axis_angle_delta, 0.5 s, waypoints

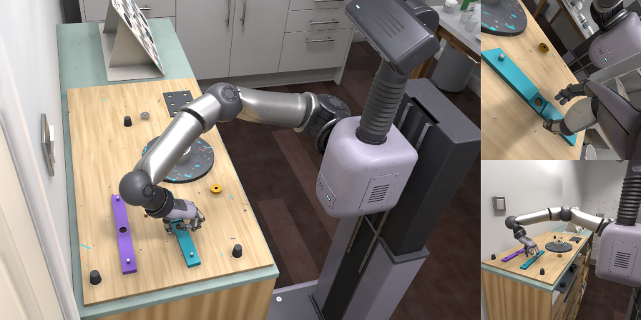R 471 -17 46, 0 0 -100, -100 -9 0, 39, tips 13 14 105, 20 65 106, 5 66 105, -8 34 55. Base. Camera 620 655 898, -28 -69 -67, -95 30 9

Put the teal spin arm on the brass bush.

position: -0.2 -0.1 -2.0; gripper: 2.3; thumb: 0.0 0.9 0.0; index: 0.0 -0.8 0.0; middle: 0.0 -0.9 0.0; ring: 0.0 0.0 0.0
base: 0.0 0.0 0.0
